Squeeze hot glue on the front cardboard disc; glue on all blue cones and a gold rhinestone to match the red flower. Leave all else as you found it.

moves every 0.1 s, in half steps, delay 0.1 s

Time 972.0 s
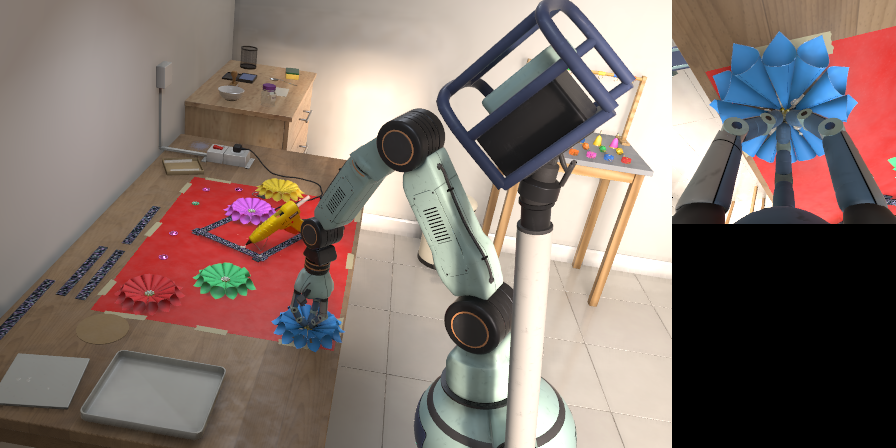C527 R515739580500600500433500575006t500488646i509506646m491505646e549604545

R500484500t500484500i515508500m485509500
R500476500500512500500i511506500
R500472500498526499500
R500476500498534499500t500498500
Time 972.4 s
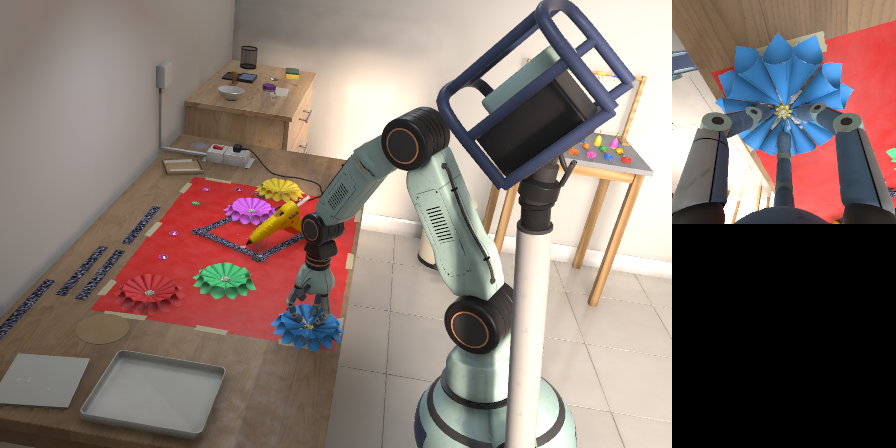C527 R515735580500600500441500581038t500473646i523513646m477514646e552602543

R500484500500534500500
R500492500500520500500
hold
hold
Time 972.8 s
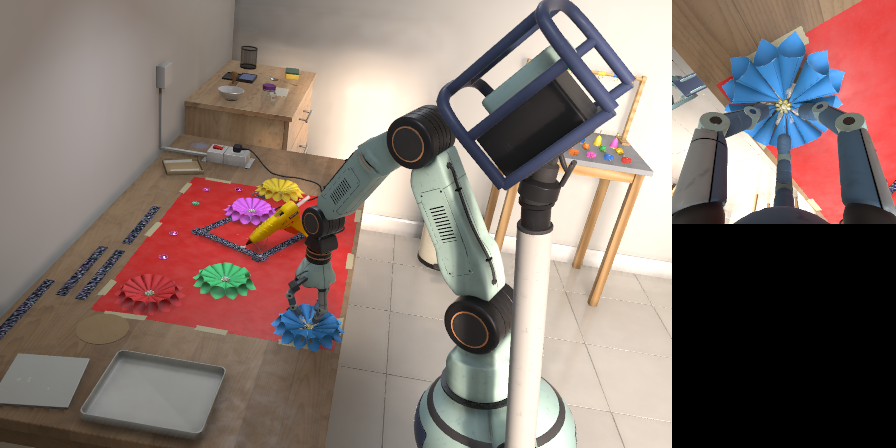C527 R515732580500600500454500589040t500472647i524514646m476514646e553601542

R500502500500500500500
hold
R500500500
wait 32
R500504500t500512500i490494500m510494500
R502510501
